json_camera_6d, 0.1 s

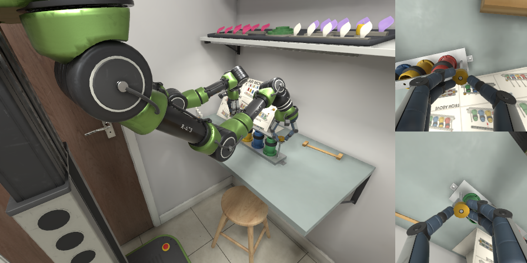R 376 25 852, 6 85 53, -97 -7 22, 22, tips 0 -21 145, 12 18 146, -12 19 146. L 201 -111 1098, 8 86 50, -26 -47 84, 19, tips 0 19 143, 12 -18 146, -12 -16 145. Base. Camera 1484, -8 -85 -52
{"right": {"position": [0.376, 0.025, 0.852], "rotation": [-0.226, 0.526, -0.820, -0.972, -0.068, 0.224], "gripper": 0.022, "thumb": [0.000, -0.021, 0.145], "index": [0.012, 0.018, 0.146], "middle": [-0.012, 0.019, 0.146]}, "left": {"position": [0.201, -0.111, 1.098], "rotation": [-0.962, 0.200, -0.185, -0.260, -0.470, 0.844], "gripper": 0.019, "thumb": [0.000, 0.019, 0.143], "index": [0.012, -0.018, 0.146], "middle": [-0.012, -0.016, 0.145]}, "base": [0.000, 0.000, 0.000]}

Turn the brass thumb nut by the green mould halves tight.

{"right": {"position": [0.377, 0.025, 0.852], "rotation": [-0.795, 0.365, -0.484, -0.601, -0.374, 0.706], "gripper": 0.004, "thumb": [0.000, -0.008, 0.140], "index": [0.012, 0.010, 0.143], "middle": [-0.012, 0.011, 0.143]}, "left": {"position": [0.200, -0.111, 1.098], "rotation": [-0.906, -0.154, 0.394, 0.416, -0.494, 0.763], "gripper": 0.004, "thumb": [0.000, 0.000, 0.134], "index": [0.012, -0.001, 0.139], "middle": [-0.012, -0.003, 0.139]}, "base": [0.000, 0.000, 0.000]}
